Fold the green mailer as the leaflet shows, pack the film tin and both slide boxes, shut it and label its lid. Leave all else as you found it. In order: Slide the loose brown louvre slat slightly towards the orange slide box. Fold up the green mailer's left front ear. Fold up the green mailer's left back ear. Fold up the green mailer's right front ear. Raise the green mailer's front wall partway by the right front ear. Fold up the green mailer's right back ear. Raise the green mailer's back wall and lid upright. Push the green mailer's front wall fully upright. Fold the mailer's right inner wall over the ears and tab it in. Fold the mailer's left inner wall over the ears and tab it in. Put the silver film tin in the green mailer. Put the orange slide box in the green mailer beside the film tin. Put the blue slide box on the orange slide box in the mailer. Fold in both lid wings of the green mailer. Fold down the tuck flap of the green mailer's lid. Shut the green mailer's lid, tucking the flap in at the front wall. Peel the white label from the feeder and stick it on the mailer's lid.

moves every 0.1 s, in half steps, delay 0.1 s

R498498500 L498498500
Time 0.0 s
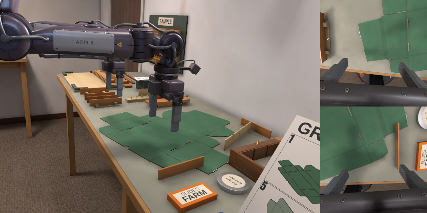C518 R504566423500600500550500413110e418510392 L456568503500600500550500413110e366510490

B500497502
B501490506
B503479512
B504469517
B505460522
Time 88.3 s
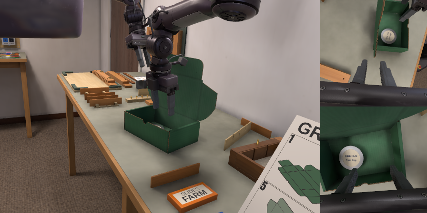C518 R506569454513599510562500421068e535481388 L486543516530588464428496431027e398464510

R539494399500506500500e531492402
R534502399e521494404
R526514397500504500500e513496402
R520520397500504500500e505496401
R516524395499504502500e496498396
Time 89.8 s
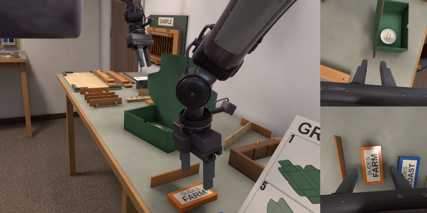C518 R524582379513599508553500415068e530471312 L486542516530588464428496431027e399464510

hold
hold
R496498498
R496498500
hold
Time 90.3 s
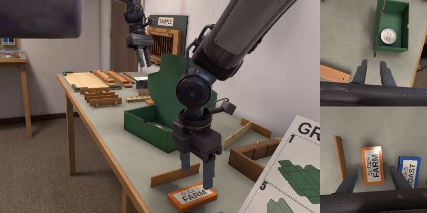C518 R524582380513599508553500415068e530471312 L486543516530588464428496431027e399464510

hold
hold
hold
R496510498
R496524498
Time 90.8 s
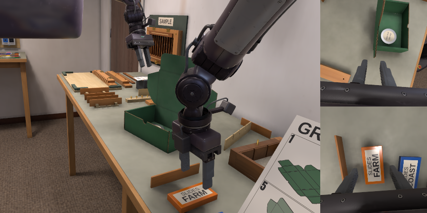C518 R524582380513599508553500415068e530471312 L486543516530588464428496431027e399464510

R496536498
R498542499
R498546499
R496542498
R496524498
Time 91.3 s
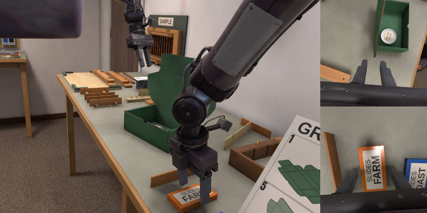C518 R523593380513599508553500415068e532475316 L486543516530588464428496431027e399464510

R498506499
R498500499
R498500499500498500485
hold
hold
hold
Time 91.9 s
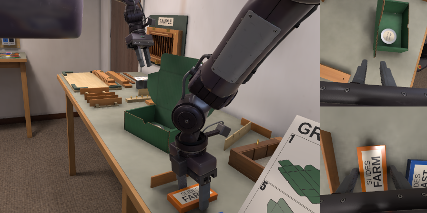C518 R523595380513599508553500415068e533477318 L486543516530588464428496431027e399464510

hold
hold
hold
R498498499501502498496
hold
R498498499500500500500
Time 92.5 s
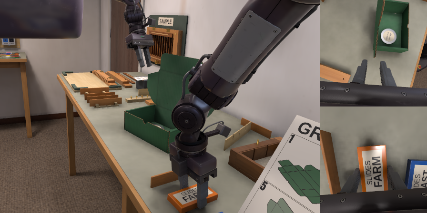C518 R523595380514599508553500415055e533477318 L486543516530588464428496431027e399464510

hold
hold
R498488499
R498472499
R498440499
